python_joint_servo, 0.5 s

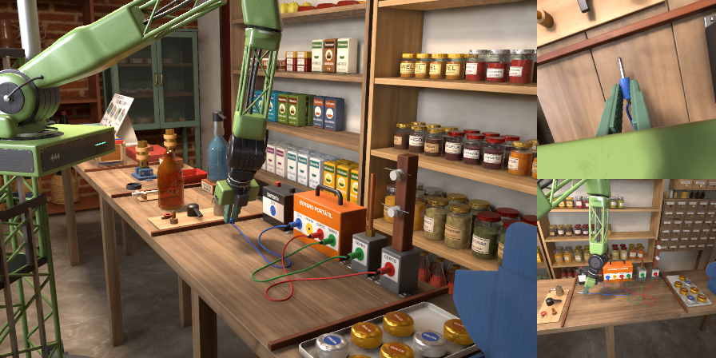R joints -9 58 131 -106 -21 -20, 567 165 37, -29 31 -91, 72 69 0, 13. Torso joints 816. Base. Camera 1016 -1151 501, -24 94 -24, 97 25 0
arm.servo_j([-0.156, 1.021, 2.279, -1.846, -0.370, -0.357])
arm.gripper.move(0.013)
torso.move(0.816)
base.move(0.000, 0.000, 0.000)

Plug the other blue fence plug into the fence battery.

arm.servo_j([-0.148, 1.009, 2.326, -1.386, -0.429, -0.468])
arm.gripper.move(0.000)
